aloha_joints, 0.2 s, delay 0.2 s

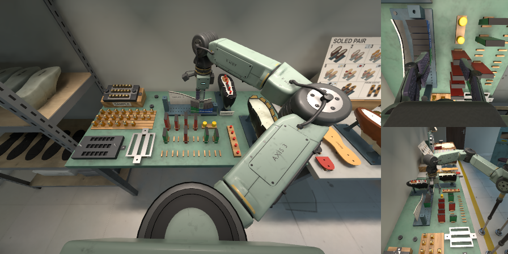R joints 55 107 -82 97 -73 95 -48, 732 -38 145, 1 0 -100, -100 -3 -1, 63. Torso joints 618. Base. Head 1 50. Camera 233 2 543, 64 1 -77, 2 -100 0
[0.967, 1.859, -1.426, 1.700, -1.271, 1.664, -0.829, 0.52, 0.618, 0.000, 0.000, 0.000, 0.020, 0.878]

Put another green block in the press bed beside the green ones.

[1.226, 1.831, -1.366, 1.963, -1.251, 1.652, -0.821, 0.52, 0.618, 0.000, 0.000, 0.000, 0.021, 0.878]
